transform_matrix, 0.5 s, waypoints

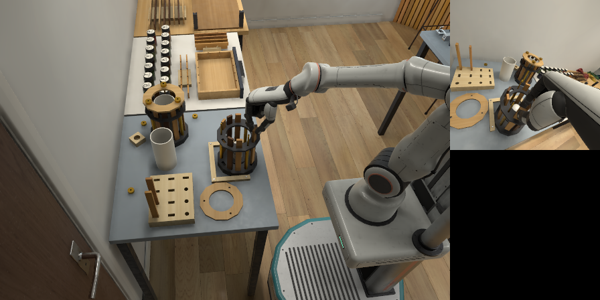R 413 -281 1048, 17 12 -98, 77 -63 5, 0, tips 22 53 176, 23 78 178, 9 64 89, -14 61 79, -31 59 72. Base. Camera 618 544 1950, -8 -63 -77, -99 12 0
matrix: 0.615 0.771 0.166 0.413 0.764 -0.635 0.118 -0.281 0.197 0.054 -0.979 1.048; gripper: 0.000; thumb: 0.022 0.053 0.176; index: 0.023 0.078 0.178; middle: 0.009 0.064 0.089; ring: -0.014 0.061 0.079; little: -0.031 0.059 0.072
base: 0.000 0.000 0.000

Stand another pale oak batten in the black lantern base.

matrix: 0.613 0.769 0.181 0.412 0.763 -0.635 0.116 -0.281 0.204 0.067 -0.977 1.040; thumb: 0.024 0.064 0.172; index: 0.025 0.068 0.175; ring: -0.015 0.060 0.080; little: -0.030 0.059 0.073
